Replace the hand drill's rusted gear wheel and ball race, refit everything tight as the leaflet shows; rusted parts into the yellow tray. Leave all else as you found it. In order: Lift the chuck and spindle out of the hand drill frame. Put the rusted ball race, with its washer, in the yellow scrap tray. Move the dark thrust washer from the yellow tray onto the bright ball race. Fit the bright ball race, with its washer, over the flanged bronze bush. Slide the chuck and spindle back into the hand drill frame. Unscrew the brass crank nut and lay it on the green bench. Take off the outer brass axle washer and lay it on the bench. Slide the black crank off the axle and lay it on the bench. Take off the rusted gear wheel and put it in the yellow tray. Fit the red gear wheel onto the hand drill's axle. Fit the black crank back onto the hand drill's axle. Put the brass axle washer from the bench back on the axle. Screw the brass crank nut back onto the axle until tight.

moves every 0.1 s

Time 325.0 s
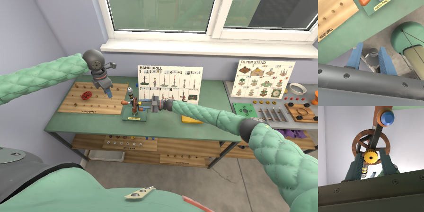C553 R470693397400499505495541409035e607637313 L435648376500600500566500425034e332592303

R501498498444499503500
R501498499444499503500e491478520
R501498499442500503500
R501499499443500503500
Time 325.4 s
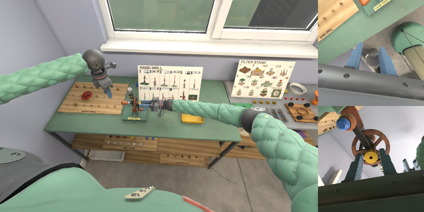C553 R471693397400500505495460409035e607628320 L435648376500600500566500425034e332592302

R500498498444500503500
R500497498444499503500e485478518
R500498498443499503500
R500498499443500503500
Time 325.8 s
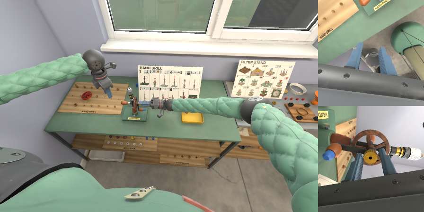C553 R470693397400500505499405468035e605619326 L435648376500600500566500425034e332592302

R501499499448500503500
R501498499466500502500
hold
hold
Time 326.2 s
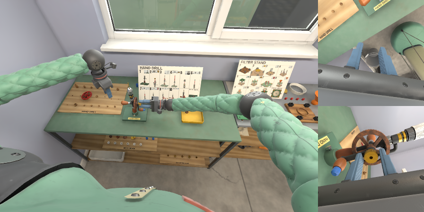C553 R471693397400500505500400508035e603615329 L435648376500600500566500425034e332592302

R501498498500500500465
hold
hold
hold
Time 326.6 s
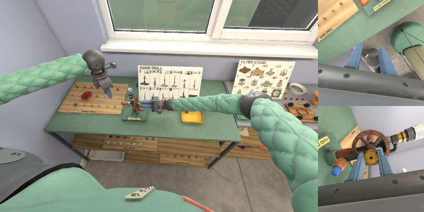C553 R470693397400500505500400508027e603615329 L435648376500600500566500425034e332592302

R500498499504500500500
R500498499523500499500e493508498
R500498499543500498500
R501498499552500497500
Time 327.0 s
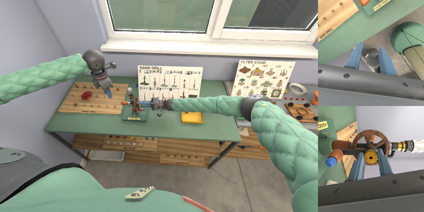C553 R470693397400500505498405469027e604617328 L435648376500600500566500425034e332592302

R501498499555500497500
R501498499556500498500
R501498499555500498500e496521489
R500498498555500498500
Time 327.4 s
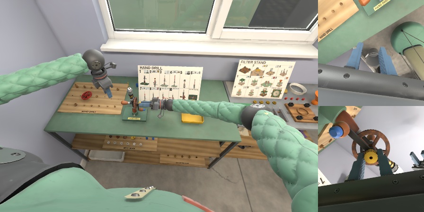C553 R470693397400500505496458410027e607625322 L435648376500600500566500425034e332592302

R500498498554500498500
R501498498554500498500
R501498498555500497500
R501498498554500497500
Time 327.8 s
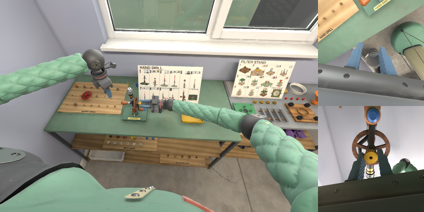C553 R471693397400500505495535407027e608634315 L435648376500600500566500425034e332592302

R501498498554500498500e489519489
R501498498554500498500
R501498498555500497500
R501498498555500497500
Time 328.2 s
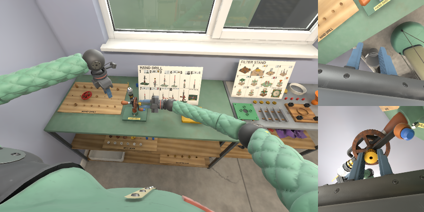C553 R471693397400500505498591460027e607642309 L435648376500600500566500425034e332592302

R501498498555500497500
R501498498554500497500
R501498498555499497500
R501498498555499497500e484516490
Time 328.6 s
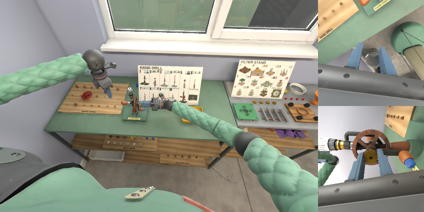C553 R471693397400500505502593538027e604650303 L435648376500600500566500425034e332592303

R501499498555500498500
R501499498554500498500
R501499498555500497500e482513491
R500498498555500497500
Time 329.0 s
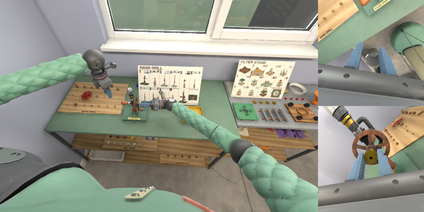C553 R471693397400500505505538593027e600657297 L435648376500600500566500425034e332593303

R500498498551500497500
R500499499532500499500
hold
R501499498502500500500
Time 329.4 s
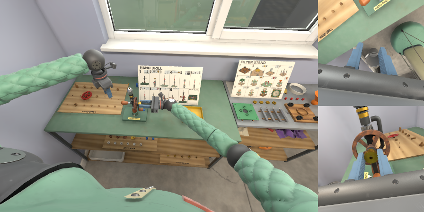C553 R471693397400499505505500600027e596661293 L435648376500600500566500425034e332593303

hold
hold
R503499498
R505499498
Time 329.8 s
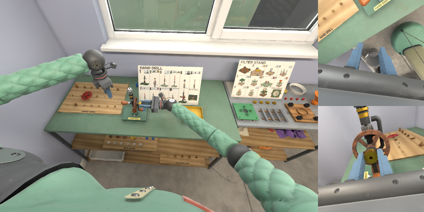C553 R471693397400500505505499600027e597661293 L435648376500600500566500425034e332593303

R505499498
hold
hold
R508500498499500495500
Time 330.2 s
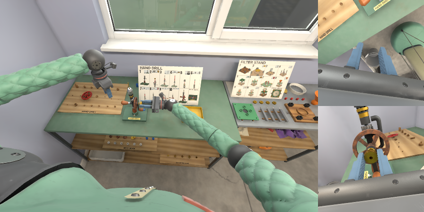C553 R472693397400500505505500600027e597661293 L435648376500600500566500425034e332593303

R515503498499500489500
R518506498499500484500
R514507498499500483500
R513510499499500481500
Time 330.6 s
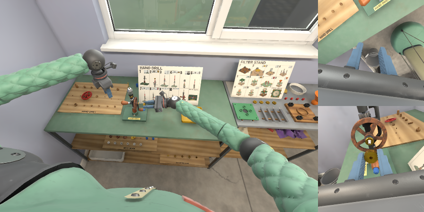C553 R478697396403522506506500600027e609653297 L435648376500600500566500425034e332593303

R513512499499500481500e519464529
R514513498499500480500
R514514498499500481500
R515514498499500481500
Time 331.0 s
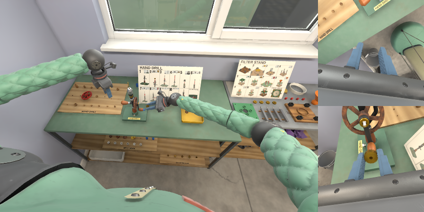C553 R484703396413549505506500600027e618637308 L435648376500600500566500425034e332592303

R516515498499500481500
R516514498499500481500
R517515498499500480500
R517514497498500481500
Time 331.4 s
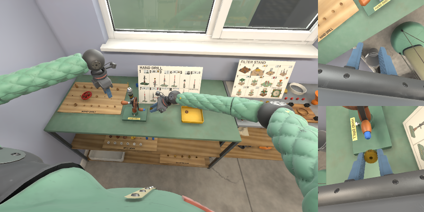C553 R490710396430571505506499600027e620619320 L435648376500600500566500425034e332592302

R517513497498500481500
R517513498498500481500e478465527
R518513498499500481500
R518512498499499481500
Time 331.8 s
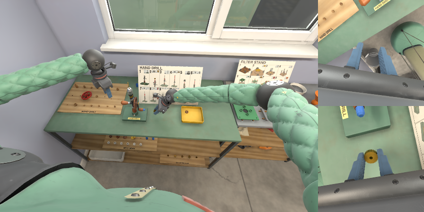C553 R498717395451587503506500600027e614602331 L435648376500600500566500425034e332592302

R517512497499499481500
R516511498498500480500
R516511498499500480500
R514510498499499481500
